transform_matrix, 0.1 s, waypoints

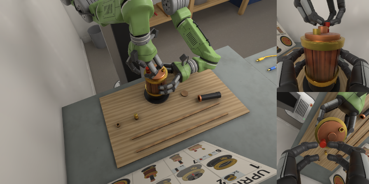R 492 -44 178, 0 0 -100, 81 58 0, 21, tips 18 -18 131, 18 18 130, -18 18 131, -18 -18 130. L 490 -1 100, 0 -100 -4, -100 0 0, 79, tips 18 45 146, 18 -50 147, -18 -50 146, -18 45 146. Base. Camera 880 -155 620, -58 10 -81, 35 93 -13
right matrix: -0.580 0.814 -0.001 0.492 0.814 0.580 -0.004 -0.044 -0.003 -0.003 -1.000 0.178; gripper: 0.021; thumb: 0.018 -0.018 0.131; index: 0.018 0.018 0.130; middle: -0.018 0.018 0.131; ring: -0.018 -0.018 0.130
left matrix: 0.001 -1.000 -0.004 0.490 -0.042 0.004 -0.999 -0.001 0.999 0.001 -0.042 0.100; gripper: 0.079; thumb: 0.018 0.045 0.146; index: 0.018 -0.050 0.147; middle: -0.018 -0.050 0.146; ring: -0.018 0.045 0.146
base: 0.000 0.000 0.000

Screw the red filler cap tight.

right matrix: -0.913 0.408 0.003 0.498 0.408 0.913 0.002 -0.037 -0.002 0.003 -1.000 0.177; index: 0.018 0.019 0.130; middle: -0.018 0.017 0.130
left gripper: 0.065; thumb: 0.018 0.014 0.140; index: 0.018 -0.003 0.137; middle: -0.018 -0.001 0.135; ring: -0.018 -0.002 0.133
